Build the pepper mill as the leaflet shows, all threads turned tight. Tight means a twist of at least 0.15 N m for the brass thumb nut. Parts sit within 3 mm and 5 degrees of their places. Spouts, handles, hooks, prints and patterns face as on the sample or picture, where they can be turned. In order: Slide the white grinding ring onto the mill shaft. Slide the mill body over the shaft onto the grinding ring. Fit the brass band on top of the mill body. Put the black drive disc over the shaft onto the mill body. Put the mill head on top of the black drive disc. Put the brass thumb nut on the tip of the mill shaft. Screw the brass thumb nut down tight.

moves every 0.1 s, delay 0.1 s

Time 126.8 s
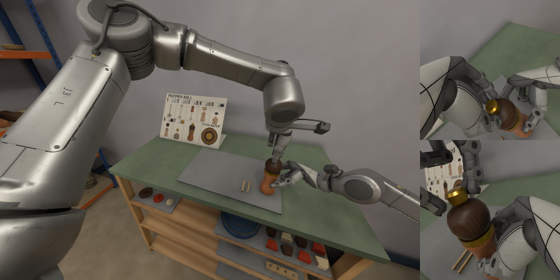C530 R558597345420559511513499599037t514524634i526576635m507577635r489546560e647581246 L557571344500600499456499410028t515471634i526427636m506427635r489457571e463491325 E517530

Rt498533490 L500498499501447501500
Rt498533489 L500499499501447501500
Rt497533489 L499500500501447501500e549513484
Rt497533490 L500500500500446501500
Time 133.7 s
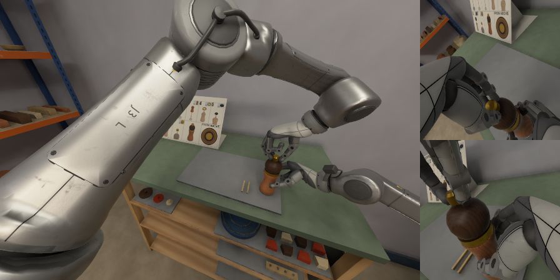C530 R558598345420559511513500599037t514523634i527576635m508577635r489546560e647581246 L558571345500600500574500433014t516464634i527435635m506433635r489456566e497495311 E517530

Rt496532490 L498499500500533499500t503470487r500499497
Rt496532490 L499499500500533499500t503469487i496514495r500499497
Rt497532490 L499499500500534500500t503470487e474490506
Rt497532490 L499499500500534500500t503470487r500499498
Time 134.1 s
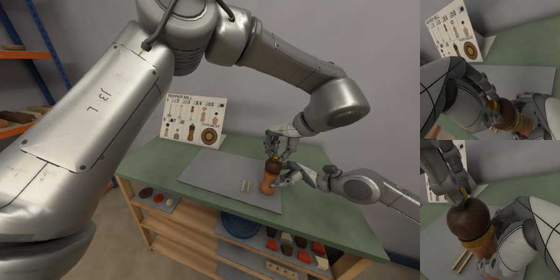C530 R558598345420559511513499599037t514523634i526576635m508577635r489546560e647581246 L558571345500600500536500407014t516464634i526435635m506434635r489455562e487490313 E517530

Rt497532490 L499499499500534500500t503470487i497515494
Rt497532490 L499499499500533499500t503470487r500499499
Rt497532490 L499499500499533499500t502470488i498516494
Rt497532491i498484496 L499499500499534499500t502470488
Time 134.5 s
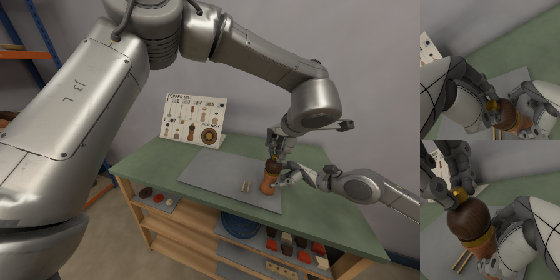C530 R558598345420559511513499599037t514523634i526576635m508576634r489546560e647581245 L558571344499600500489500401014t516464634i525434635m506434635r489453560e476487317 E517530

Rt497532491 L499499500500529500500t502470488m500515494
Rt497532491 L499499500500517500500t502470487
Rt497532490 Lt502470487
Rt497533490 Lt502470487m500515493
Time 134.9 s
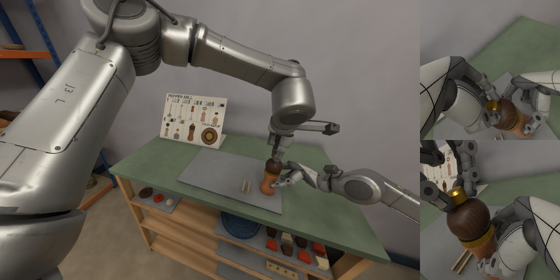C530 R558598345420558511514500599037t514523634i526576635m507576634r489546560e647581245 L558571344499600500458500409013t516464634i527435635m506434635r489453560e465490323 E517530

Rt497533490 Lt502470487
Rt497532490 L499499500500502499500t502470487e498500500
Rt497532490 L499499500500509499500t502470487i496515494
Rt497532490 L499499499500514500500t502470487
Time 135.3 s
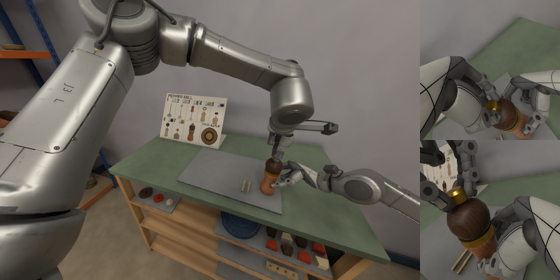C530 R558598345420558511514500599037t514523634i526576635m507576634r489546560e647581245 L558571344499600500456500410013t516464634i527435635m506434635r489453560e465490323 E517530

Rt497532490 L499499500499517500500t502470487
Rt497532490 L499499500499515500500t502470487
Rt497532490 L499499500500509499500t502470487
Rt497532490 L499499499500504499500t501470487
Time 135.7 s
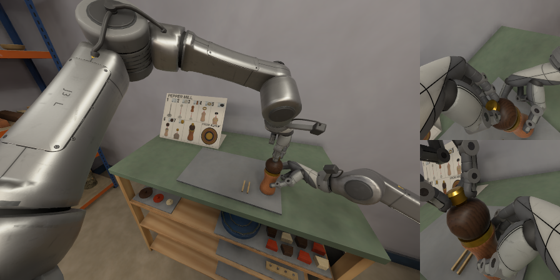C530 R558598345420558511514500599037t514523634i526576635m507576634r489546560e647581245 L558571344499600500439500421014t516464634i526435635m506434635r489453560e459493326 E517530

Rt497532490 Lt501470487
Rt497533490 Lt501470488
Rt497532490m499486496 Lt500481494i498510497m500509496
Rt497532490 Lt500497499i500502499m500502499
Rt497532490 Lt500500499i500499500m500499500
